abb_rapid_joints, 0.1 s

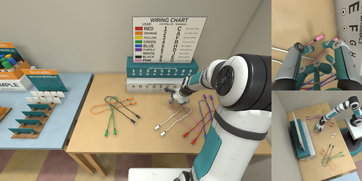R joints 12 16 121 11 23 51, 580 -90 900, 36 0 -93, 28 -95 11, 51, tips 0 -24 146, 36 -12 147, 22 31 147, -23 31 147, 20 7 93. Torso joints 608. Base. Head 0 45. Camera 23 186 1557, 71 0 -71, 0 -100 0
MoveAbsJ [12.0,15.9,121.1,11.3,22.9,50.7], vmax, fine, tool0;
g_MoveTo 51.4;
Set_thumb [0.0,-24.4,146.0];
Set_index [36.4,-11.7,146.6];
Set_middle [22.2,30.9,146.7];
Set_ring [-22.6,31.4,146.5];
Set_little [19.9,6.9,92.8];
Set_torso [608.4];
Set_base [0.0,0.0,0.0];
Set_head [0.1,45.0];

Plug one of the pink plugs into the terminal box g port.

g_MoveTo 37.4;
Set_thumb [0.0,-0.9,133.2];
Set_index [36.7,-11.8,146.7];
Set_middle [21.7,30.4,146.6];
Set_ring [-22.7,30.9,146.7];
Set_little [20.0,7.0,92.5];
Set_base [0.2,0.1,0.0];
